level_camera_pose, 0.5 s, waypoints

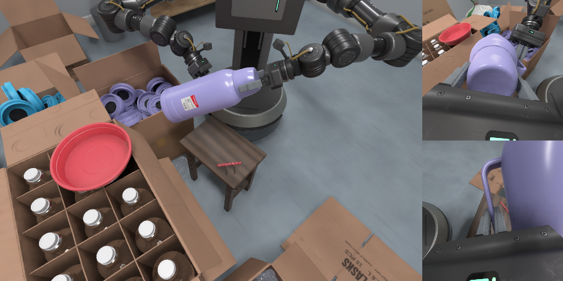R 11 625 677, 61 58 -53, -31 -44 -84, 9. L 107 518 582, -89 45 6, 26 38 89, 92. Camera 1277, -1 83 56, 100 1 0
R503656419561558447469456416009 L527630395411545506526538589092

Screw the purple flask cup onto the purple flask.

R503656420563558448470457415000 L526630396411545506531551580081
